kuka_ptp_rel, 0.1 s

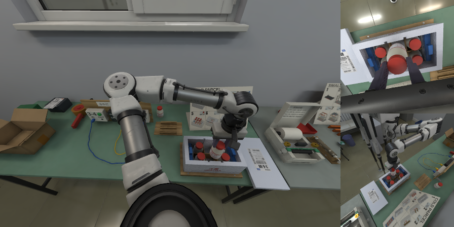R joints -29 109 81 131 -110 -84 -99, 508 -227 219, 0 -1 -100, 7 100 -1, 39. Torso joints 666. Base. Camera 252 -2 662, 72 -2 -70, -3 -100 0

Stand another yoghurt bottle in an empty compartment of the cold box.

PTP_REL {A1 0.37, A2 -0.41, A3 1.38, A4 0.52, A5 1.42, A6 0.59, A7 -0.59}
GRIP(33.9)
